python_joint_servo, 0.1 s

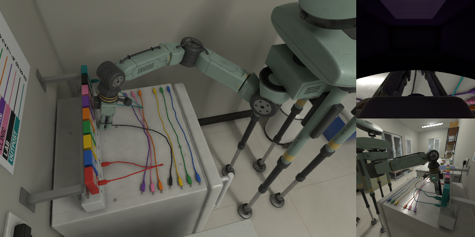R joints 52 100 -80 82 91 -88 32, 852 -97 47, 26 0 -97, -1 -100 0, 16. Torso joints 576. Base. Camera 761 526 821, -20 -59 -78, -96 26 5
arm.servo_j([0.902, 1.741, -1.397, 1.437, 1.582, -1.542, 0.561])
arm.gripper.move(0.016)
torso.move(0.576)
base.move(0.000, 0.000, 0.000)

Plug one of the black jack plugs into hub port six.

arm.servo_j([0.902, 1.741, -1.395, 1.438, 1.582, -1.542, 0.559])
arm.gripper.move(0.022)
